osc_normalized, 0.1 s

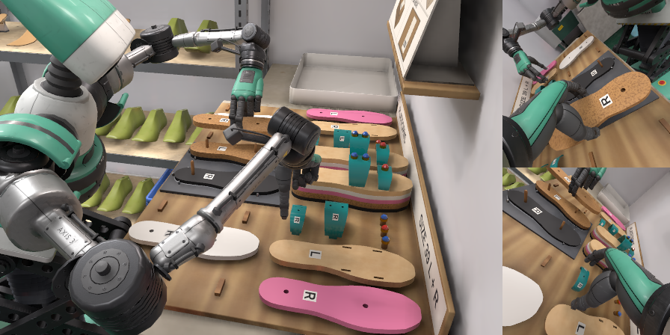R 558 -140 98, 0 0 -100, 28 96 0, 85, tips 15 -3 125, 24 97 126, 6 97 125, -10 40 66, -21 39 59. L 485 199 105, 0 1 -100, 29 96 1, 68, tips 16 -5 125, 24 -86 125, 7 -90 125, -10 -43 56, -22 -42 51. Base. Camera 434 -835 581, 6 86 -51, 100 -7 0

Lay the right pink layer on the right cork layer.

[0.031, -0.143, -0.013, 0.000, 0.000, 0.000, -0.77, 0.000, 0.000, 0.000, 0.000, 0.000, 0.000, 0.000, 0.000, 0.000, 0.000, 0.000, 0.000, 0.000, 0.000, 0.000, -0.028, -0.100, 0.000, 0.000, 0.000, 0.000, -0.10, 0.000, 0.000, 0.000, 0.000, 0.000, 0.000, 0.000, 0.000, 0.000, 0.000, 0.000, 0.000, 0.000, 0.000, 0.000, 0.000, 0.000, 0.000]
